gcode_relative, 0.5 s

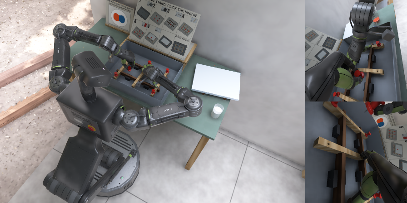R 440 -126 837, 30 -16 -94, 54 84 3, 96, tips 14 -36 106, 21 126 110, 4 126 111, -13 128 108, -30 122 87. L 367 -13 954, 4 -3 -100, -56 83 -5, 1, tips 16 -35 125, 16 -57 125, 6 -45 67, -10 -42 59, -22 -40 54. Base. Camera -418 -514 2002, 51 21 -84, 46 -89 6

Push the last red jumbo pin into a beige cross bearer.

T1 G91 G1 X0.0 Y-0.7 Z-0.1
T1 M100 (index) 0.2 0.1 1.0
T2 G91 G1 X-14.3 Y-34.7 Z-43.3 A0.0 B0.1 C-3.6 S0.0
